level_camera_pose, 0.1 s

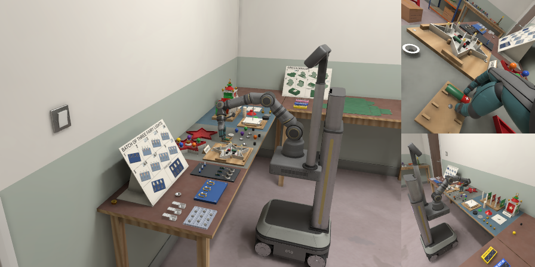R 148 840 2044, 19 98 -8, -36 0 -93, 13, tips 13 21 104, 13 57 106, 5 37 63. Base. Camera 1640, 0 37 93, 100 1 0
R537710761519598492464500407013t500500500i500500500m500500500 B500500500

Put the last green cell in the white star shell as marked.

R537710761519598492464500407012t500502500i500499500
